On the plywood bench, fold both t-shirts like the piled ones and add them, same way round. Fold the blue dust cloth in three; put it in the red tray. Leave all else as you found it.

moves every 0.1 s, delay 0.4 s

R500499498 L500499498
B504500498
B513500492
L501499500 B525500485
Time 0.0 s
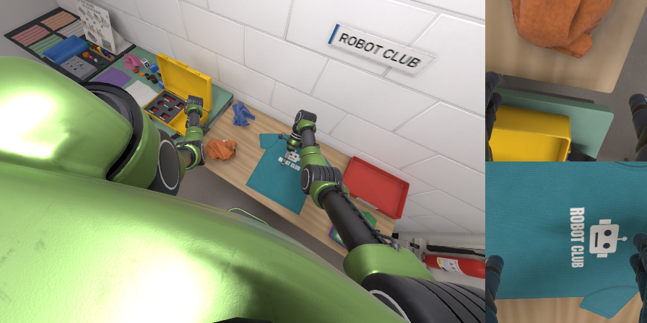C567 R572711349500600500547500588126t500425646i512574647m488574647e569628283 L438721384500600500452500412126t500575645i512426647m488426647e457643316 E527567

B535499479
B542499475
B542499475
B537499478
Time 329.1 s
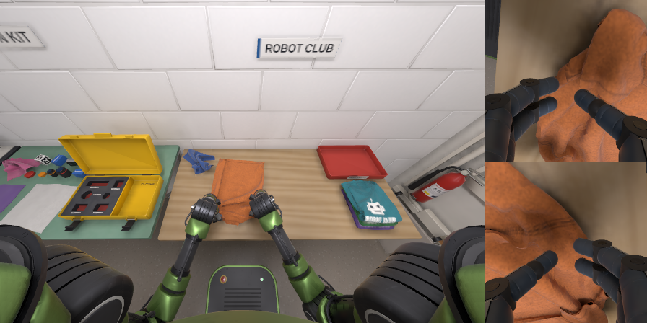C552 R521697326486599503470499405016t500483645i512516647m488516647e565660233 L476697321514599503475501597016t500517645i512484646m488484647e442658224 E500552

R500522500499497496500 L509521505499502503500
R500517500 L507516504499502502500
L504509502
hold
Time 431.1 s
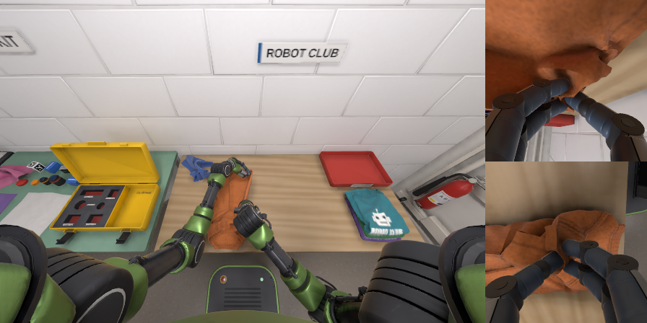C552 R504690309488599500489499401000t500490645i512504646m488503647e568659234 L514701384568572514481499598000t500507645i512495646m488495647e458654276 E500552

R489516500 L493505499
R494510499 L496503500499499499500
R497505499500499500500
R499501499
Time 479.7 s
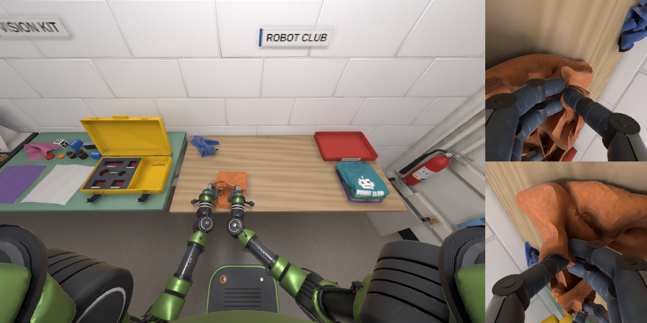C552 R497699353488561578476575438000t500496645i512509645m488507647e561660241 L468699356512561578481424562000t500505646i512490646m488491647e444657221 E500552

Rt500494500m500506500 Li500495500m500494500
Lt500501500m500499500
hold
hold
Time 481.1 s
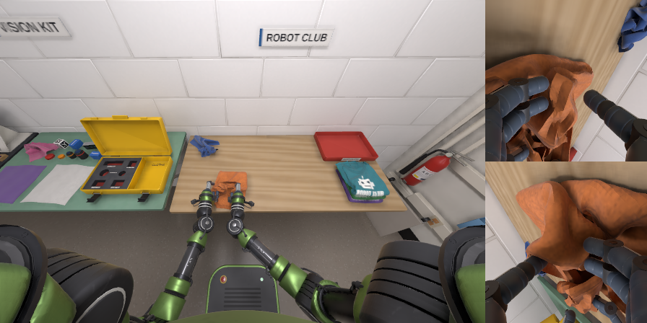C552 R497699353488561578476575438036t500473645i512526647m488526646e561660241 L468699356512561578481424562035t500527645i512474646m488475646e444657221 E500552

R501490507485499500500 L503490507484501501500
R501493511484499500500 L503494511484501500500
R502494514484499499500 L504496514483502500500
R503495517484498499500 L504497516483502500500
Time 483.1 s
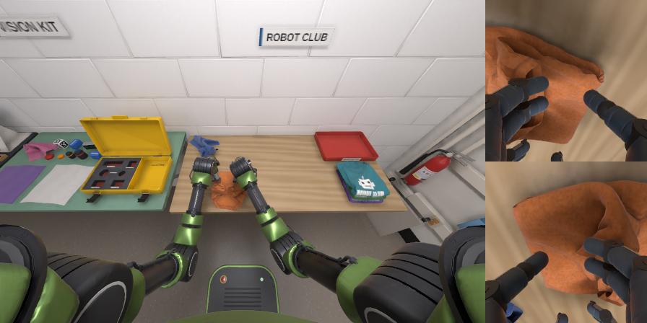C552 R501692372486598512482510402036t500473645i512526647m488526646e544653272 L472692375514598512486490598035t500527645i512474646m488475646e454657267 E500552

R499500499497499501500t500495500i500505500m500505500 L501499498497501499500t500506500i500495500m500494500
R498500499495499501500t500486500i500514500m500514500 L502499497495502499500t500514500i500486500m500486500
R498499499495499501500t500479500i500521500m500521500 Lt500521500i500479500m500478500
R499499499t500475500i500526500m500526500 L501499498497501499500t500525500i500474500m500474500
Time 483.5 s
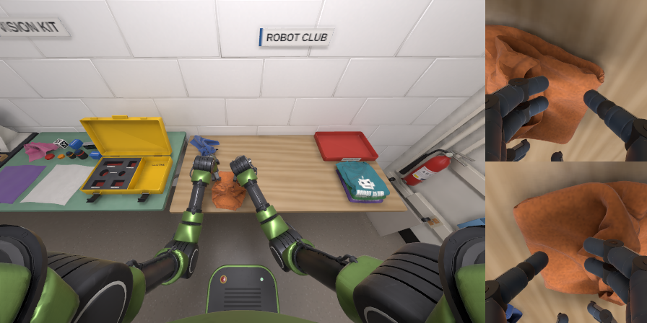C552 R501692372486598511482508402036t500473645i512526647m488526646e544653273 L472692376514598511485491599035t500527645i512474646m488475646e454656268 E500552

Rt500480500i500521500m500521500 Lt500520500i500479500m500479500
R500499498499500501500
R498499497495499501500 L502499496495501499500
R496499496490498502500 L503499494490502498500
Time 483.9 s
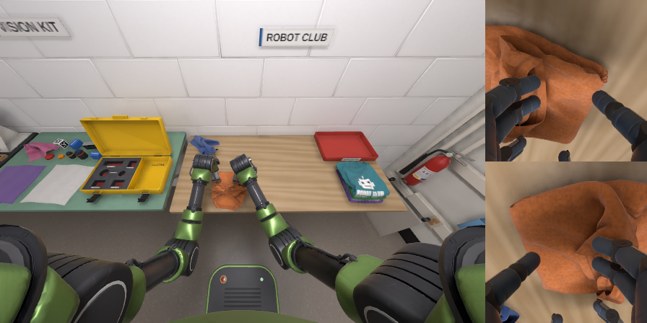C552 R500692372485599507482504402060t500461646i512537647m488537647e544652275 L472692375515599507487495599059t500539646i512463647m488463647e454656270 E500552

R495499495486497503500 L504500492486503496500
R494500494484496504500 L504500491484503496500
R495500491483497504500 L504500488484503496500
R495501489483497503500 L504500486484503497500
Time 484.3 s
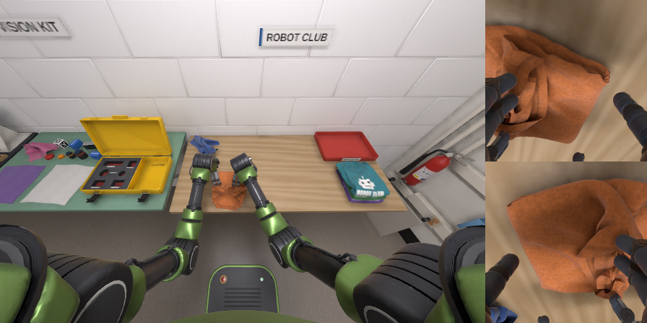C552 R500692372485599504483502402099t500441646i512558647m488558647e543652276 L472692375516599504487498599099t500559646i512442647m488443647e454656271 E500552

R497505487485498502500 L503505484485503498500
R498510486487498501500 L503510484486502499500
R499515486489499500500 L502516485489501500500
R500517486491499500500 L502517486491501500500
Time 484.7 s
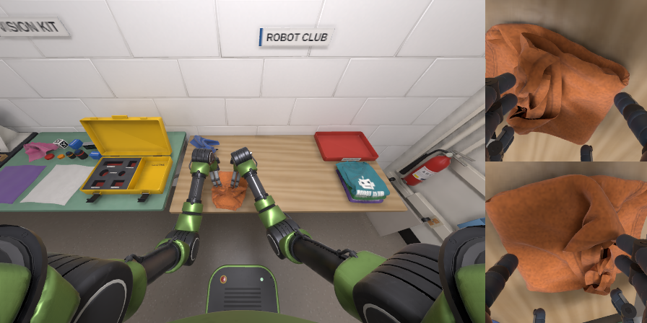C552 R498692370481597487487484402100t500441646i512558647m488558647e542649282 L474692371519597487491515598100t500559646i512442647m488442647e454654277 E500552

R500514483 L501514484
R500509480 L500509480
R499504476499500500500 L500504477499500500500
R499500475 L500500475
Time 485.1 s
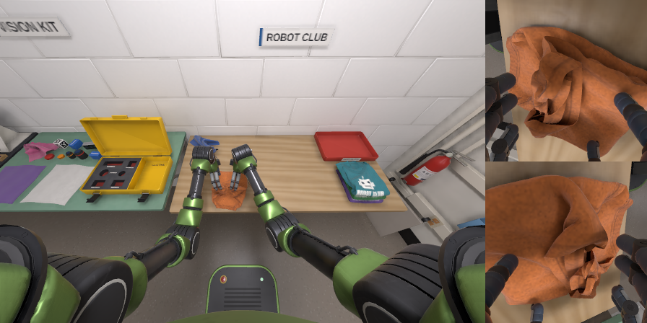C552 R497695365479594471489469406100t500441646i512558647m488558647e541646286 L474695366520594471493530595100t500559646i512442647m488442647e455652280 E500552

R499498475 L499498475
R499497476 L499497475
R499496476 L499495476
R499493476 L499493476
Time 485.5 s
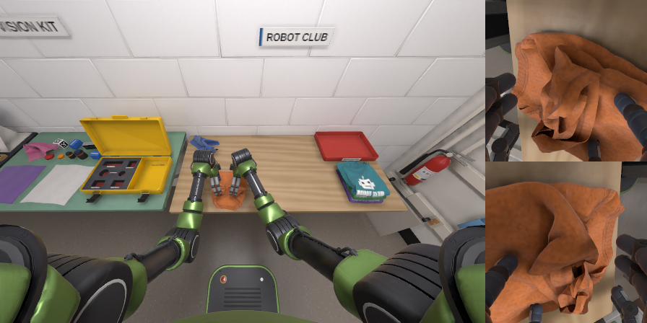C552 R497699359480592467490464407100t500441646i512558647m488558647e542648282 L474699360520592467494535593100t500559646i512442647m488442647e454653277 E500552

R499489478 L499489478
R499486479 L499486479
R499485480 L499486479
R499486479 L499487479
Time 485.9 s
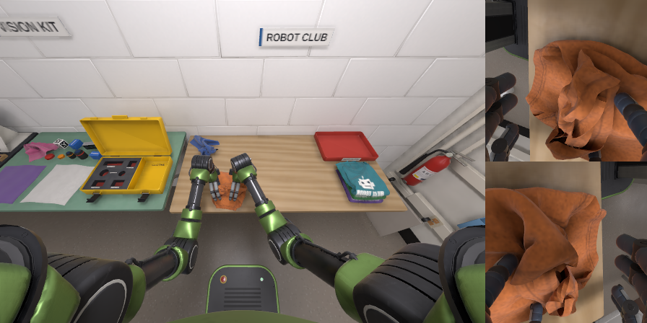C552 R496698352480592467489464407100t500441646i512558647m488558647e543651277 L474698353520592467494535593100t500559646i512442647m488442647e453656270 E500552

R500489478 L498489478
R500492477 L498491477
R500494475 L497494476
R500496475 L497496475
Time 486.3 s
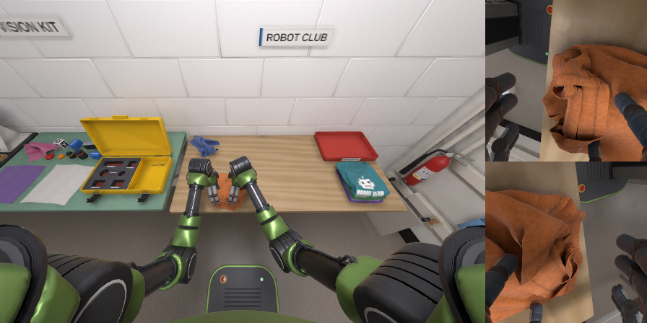C552 R495694344480592467489464407100t500441646i512558647m488558647e545654271 L473694345520592467494535594100t500559646i512442647m488442647e453658263 E500552

R500498475 L497499475
R500501476 L497501475
R500505476 L498505476
R500509477 L498508477
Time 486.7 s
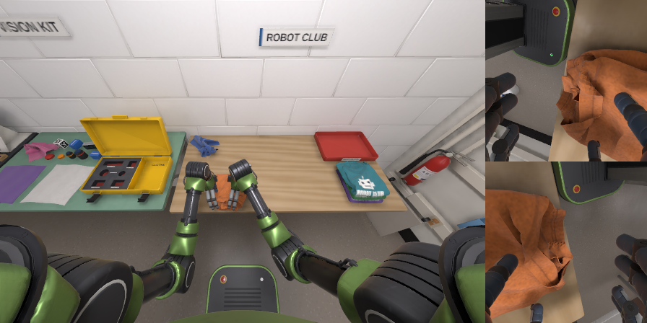C552 R495692338480592467489464407100t500441646i512558647m488558647e546655267 L472692339520592467494535593100t500559646i512442647m488442647e452659258 E500552

R500512478 L498512479
R500513481 L498513480
R500512484 L498512484
R500509488 L499510488
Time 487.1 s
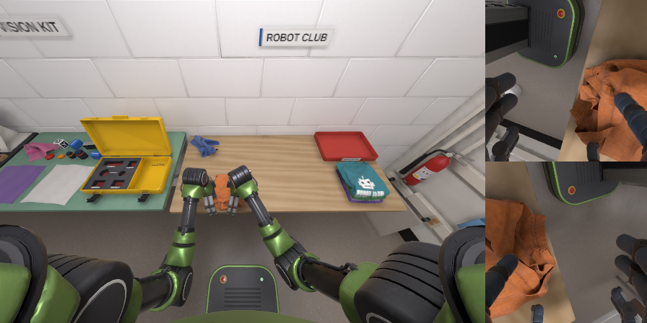C552 R495692330480592466489464407100t500441646i512558647m488558647e548657261 L471692331520592467494535593100t500559646i512442647m488442647e451660251 E500552

R500506493
hold
hold
hold
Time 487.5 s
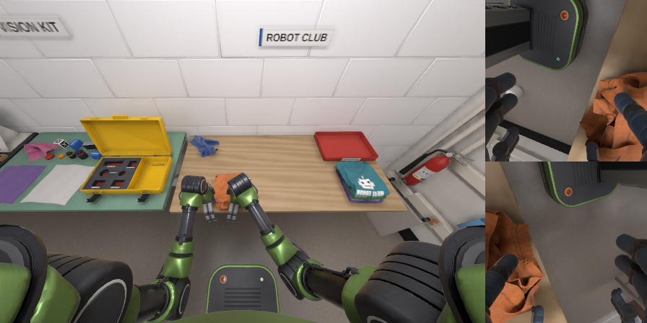C552 R494696323480592466489464407100t500441646i512558647m488558647e551658256 L470696324520592466494535593100t500559646i512442647m488442647e450660243 E500552

hold
R502493500501500501500t500508500i500493500m500492500 L499493499500500499500
R504486502502500502500t500511500i500489500m500489500 L498486500
R507477507505501503500t500511500i500489500m500489500 L497477502499499497500
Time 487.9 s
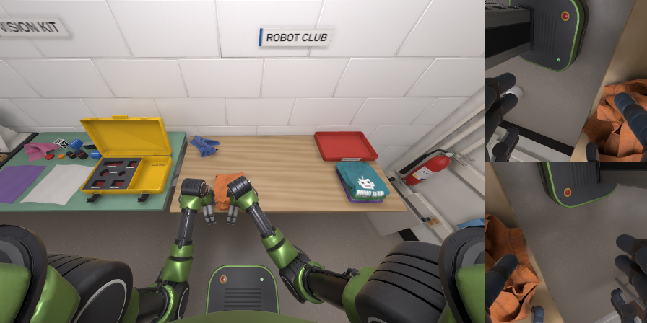C552 R494698322480592466489464407100t500441646i512558647m488558647e551659255 L470698323520592466494535593100t500559646i512442647m488442647e450660242 E500552

R509474512507501503500t500511500i500489500m500489500 L497473505499499497500
R510479521509502502500t500511500i500489500m500488500 L499478509499499496500
R510489528511502501500t500511500i500489500m500488500 L501486512500499495500
R509497534511502501500t500512500i500488500m500488500 L504493516500499495500
R508501536510502500500t500512500i500488500m500488500 L507496518500499496500
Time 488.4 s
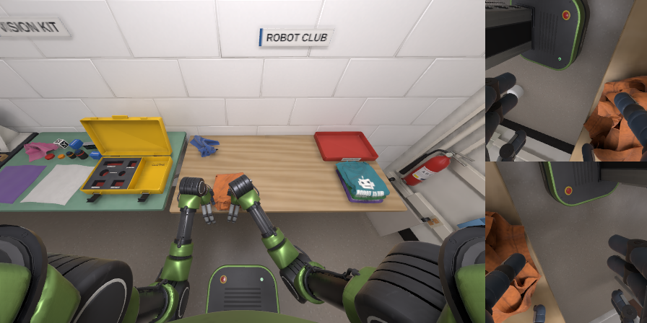C552 R495693324478592469490466406079t500452646i512548647m488547647e552659255 L469693324522591466494536593100t500559646i512442647m488442647e450660244 E500552

R507503537509502500500t500512500i500488500m500488500 L509498519500500497500
R506504538508502500500t500503499i500497499m500497499 L511498520500500497500
R504505537508502500500t500509497i500493498m500493498 L512499520500500497500
R503506537507502500500t500503499i500498499m500498499 L513499520500499497500
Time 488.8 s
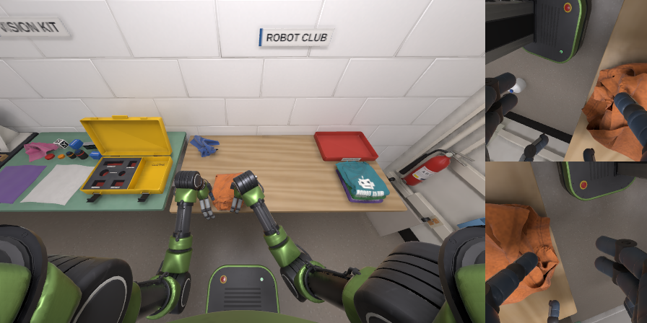C552 R498689332476595479488476404055t500464646i512536647m488535647e552659256 L470688327527590466495537593100t500559646i512442647m488442647e450660248 E500552

R503508537507502500500t500509498i500493499m500493499 L514499520
R503509537506502500500t500512497i500490498m500491498 L514499520501499498500
R503510536506502500500t500499501i500500501m500501501 L515498521
R502510535505502500500t500494502i500502501m500503501 L515499520501500498500
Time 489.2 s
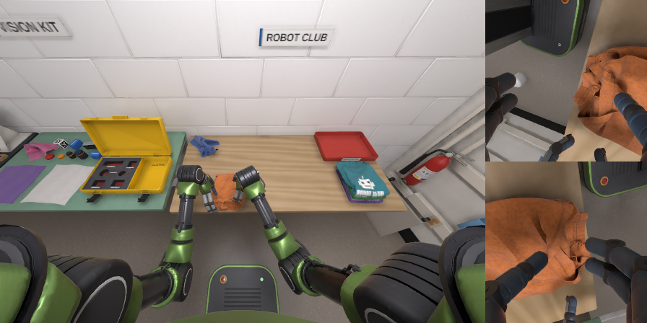C552 R500690345475596488486485402036t500474645i512527646m488526646e550658260 L473688334530589466496537593100t500559646i512442647m488442647e451659255 E500552

R501509529504501500500t500492503m500504502 L513499517
R500506523503501500500 L510499513500500499500
R500503513 L506499507
R500501506
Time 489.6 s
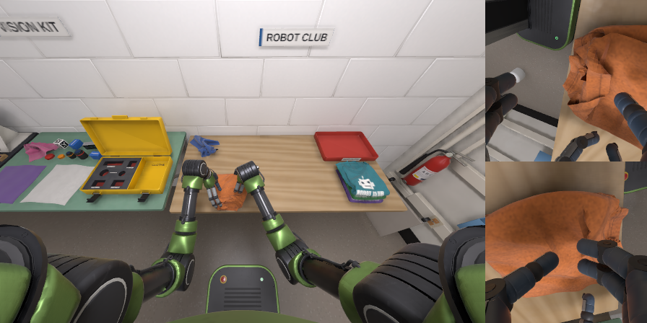C552 R501694357476597495484491402018t500484643i512519645m488519645e549656266 L478688341532588466496537593100t500559646i512442647m488442647e452658261 E500552

R501500500501500500500
hold
hold
hold
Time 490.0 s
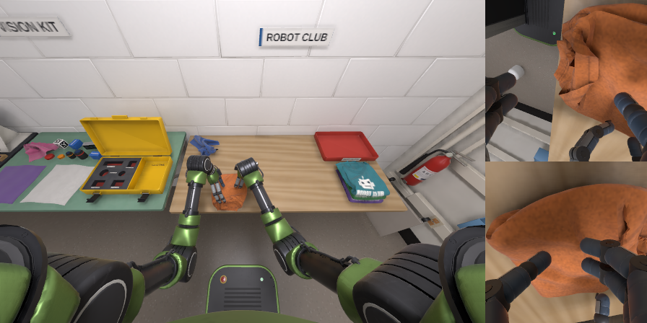C552 R502696366476597499483495402030t500476646i512522646m488523647e547654271 L481688345533588466497537593100t500559646i512442647m488442647e453657266 E500552

R500504499 L501504499
R499508498 L502508498
R498514498500500501500 L503514497
R498517497501500502500 L504518496
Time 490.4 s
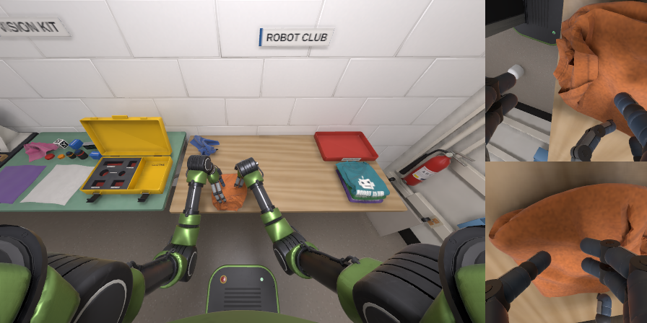C552 R502696366476597500483495402030t500476646i512522646m488523647e547654271 L482688346533588466496537593100t500559646i512442647m488442647e453657266 E500552

R498520497 L505520496
R499520497501500502500 L505521496
R499516498 L504518497501500500500
R499513498500500502500 L503514497
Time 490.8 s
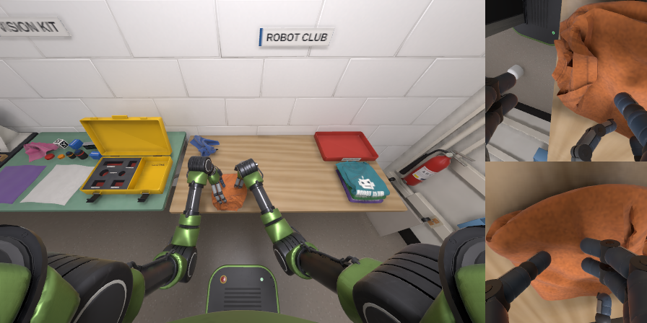C552 R501699366475597500483495402030t500476646i512522646m488523647e547654270 L482690346533588466497537593100t500559646i512442647m488442647e453657265 E500552

R499507498
L501503498
hold
hold
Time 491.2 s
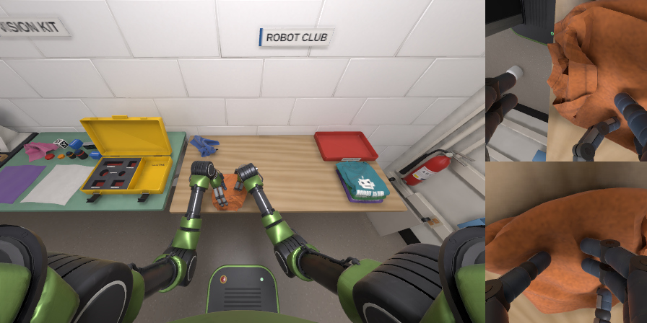C552 R501705365474596500483496401030t500476646i512522646m488523647e548655269 L483697345533588466497537593100t500559646i512442647m488442647e453658263 E500552

hold
Ri500501501
R500501499
R500502499
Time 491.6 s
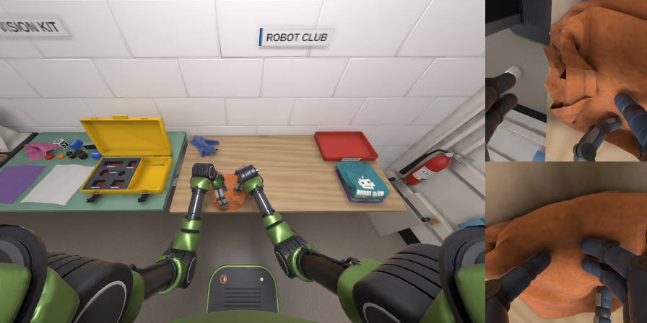C552 R500707365472596500483495402030t500476646i512522646m488523647e548655269 L484699344533588467497537593100t500559646i512442647m488442647e453658262 E500552

R500504499
R501505499
R501506499
R501506499
R500506499
hold
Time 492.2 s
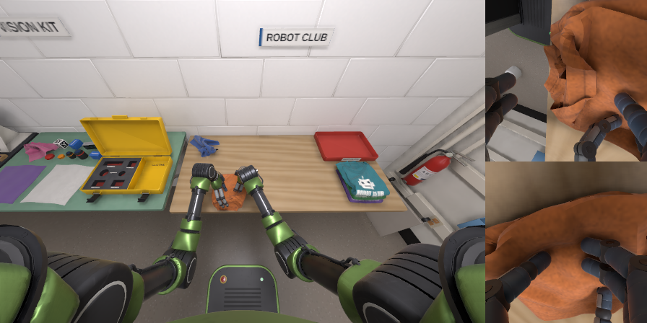C552 R500708365472596500483495402030t500476646i512523647m488523647e548655269 L484699344533588467497537593100t500559646i512442647m488442647e453658262 E500552

R500499499
hold
Rm500501500
hold
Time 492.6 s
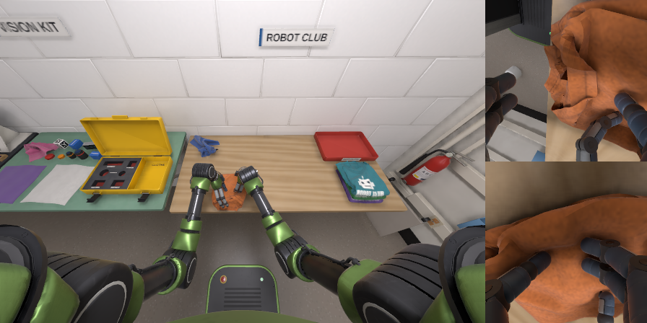C552 R500709365472596500483495401030t500476646i512523647m488523647e548655269 L484699344533588467497537593100t500559646i512442647m488442647e453658262 E500552

hold
hold
L500502497
L501505496
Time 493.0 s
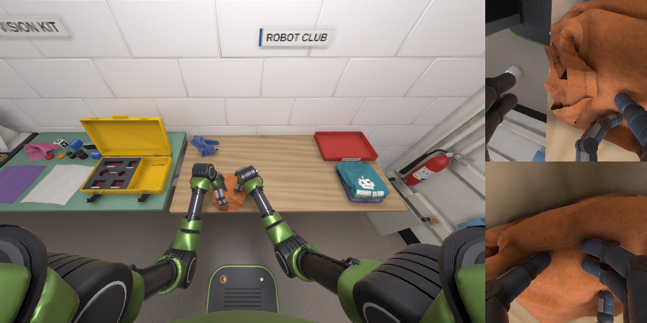C552 R500709365472596500483495402030t500476646i512523647m488523647e548655269 L484699344533588467497537593100t500559646i512442647m488442647e453658262 E500552

L501508493
Rt500500499 L501509490
L501507487
L501504485
Ri500500499m500499500 L501501483
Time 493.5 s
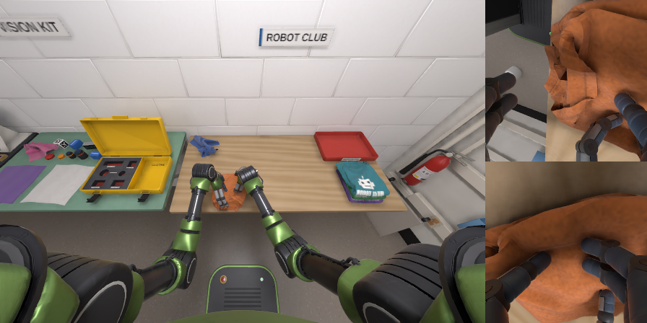C552 R500709365472596500483495402030t500476646i512523647m488523647e548655269 L484700344533588467497537593100t500559646i512442647m488442647e453658262 E500552

L501500482
Rt500500501 L501499482
Rt500501500i500498500m500498499 L500498483
Rt500504499i500496500m500496499 L500495484
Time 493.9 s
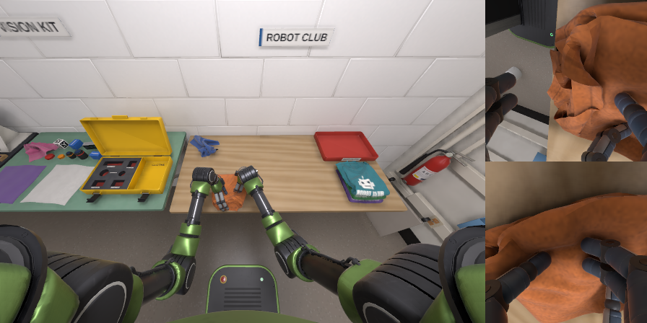C552 R500709365472596500483495402030t500476645i512523647m488523647e548655269 L484702341533588467497536593100t500559646i512442647m488442647e452659258 E500552

Rt500508498i500493499m500493498 L500492485
Rt500506498i500495499m500495499 L501491486
Rt500503500 L501490486
Ri500499500 L501492485
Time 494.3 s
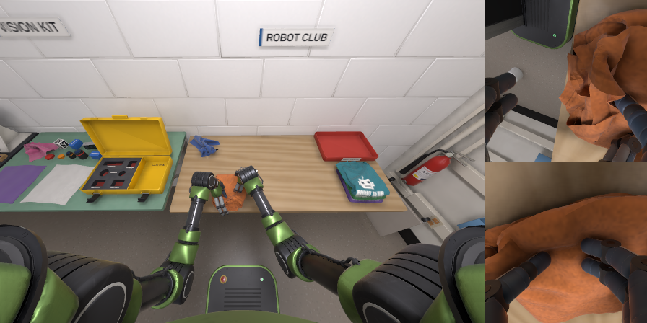C552 R500709365472596500483495402029t500476645i512522646m488522646e548655269 L484702334533588467497536593100t500559646i512442647m488442647e452660252 E500552

Rt500499501m500501501 L500494484
Rt500498501i500500501 L500497483
L500499482
L501500482
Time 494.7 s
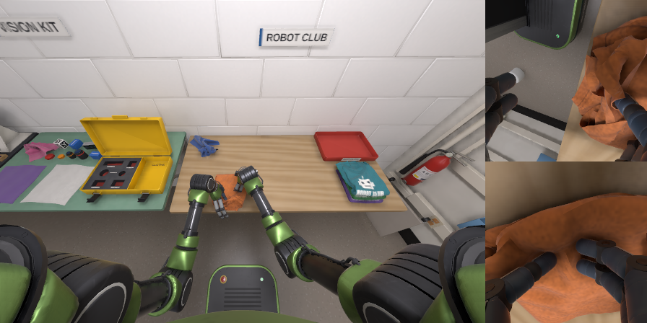C552 R500709365472596500483495402019t500482643i512518645m488517645e548655269 L484699330533588467497536593100t500559646i512442647m488442647e451660249 E500552

L501501483
L501502483
L501504484
L501506484
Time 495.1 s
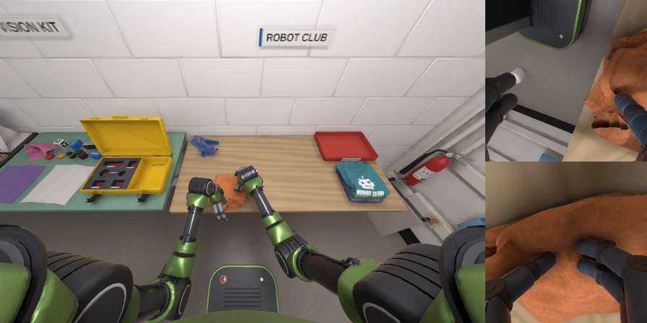C552 R500709365472596500483495402021t500481645i512519646m488518646e548655269 L484698325533588467496536593100t500559646i512442647m488442647e450660243 E500552

L500508485
L500508488
L500506491
hold
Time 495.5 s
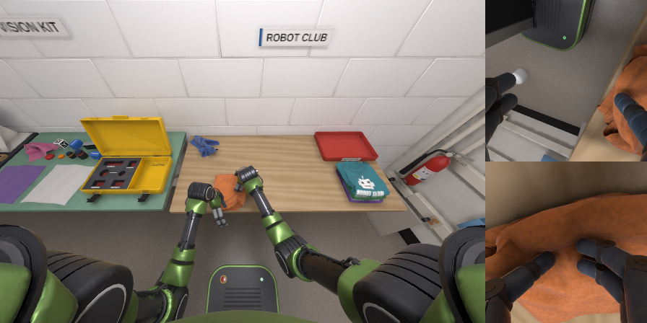C552 R500709365472596500483495402021t500481645i512519646m488518646e548655269 L484699319533588467497536593100t500559646i512442647m488442647e449660238 E500552

Rt500498501
hold
hold
R501498499 L499496500t500492500i500508500m500508500
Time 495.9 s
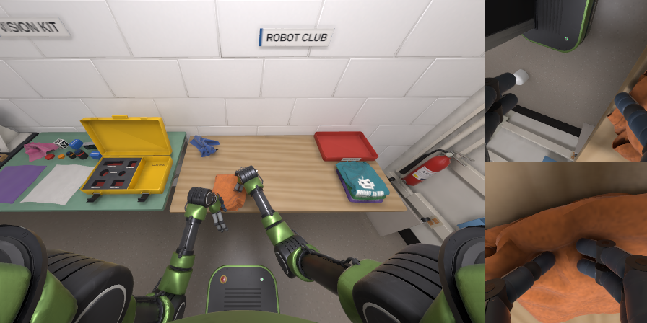C552 R500709366472596500483495402021t500481645i512519646m488518646e548655269 L484702316533588466497537593100t500559646i512442647m488442647e448660234 E500552

R501496499 L498491501501499501500t500488500i500512500m500512500
R502493498 L496484504503499502500t500488500i500512500m500512500
R502491498500501501500 L494480506504498503500t500489500i500512500m500512500
R502490497 L494481510505498503500t500488500i500512500m500512500
R502491497 L494484514505498503500t500488500i500512500m500512500
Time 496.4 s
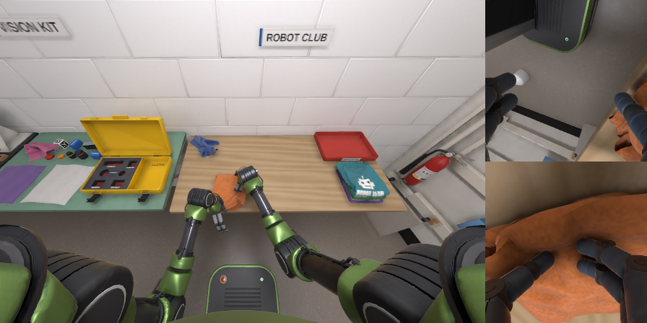C552 R500709366472596500483495402022t500479645i512519646m488518646e548655269 L484701316533588467497537593093t500555646i512446647m488446647e448660234 E500552

R502494497500500501500 L496490519506498503500t500488500i500512500m500512500
R502496497t500497500i500505501m500505501 L497495522506498503500t500498500i500502500m500502500
R501498497 L498499524506499502500t500492498i500506499m500506499
R501499497499500501500i500504500 L498500524505499502500t500498500i500501500m500501500
